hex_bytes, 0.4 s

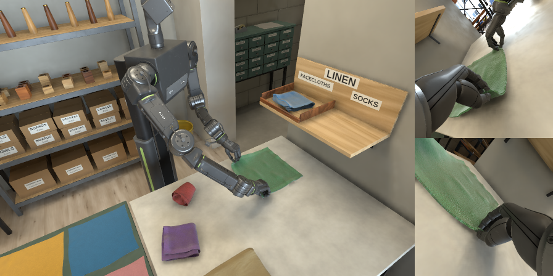R 178 895 779, 21 97 10, 76 -23 61, 0, tips 14 36 102, 18 49 105, 3 48 104, -10 45 102, -24 46 92. L 73 857 978, 16 98 -10, -82 18 54, 0, tips 13 -35 103, 18 -48 105, 4 -48 105, -10 -43 102, -23 -45 92. Base. Camera 907, -4 58 81, 100 8 0

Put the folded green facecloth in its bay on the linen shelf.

8048007FC800800800FFF8008008008008008008008008008008008008008008007DE8C48D38A87905FFFFF800800800800800800800800800800800800800800800800800800
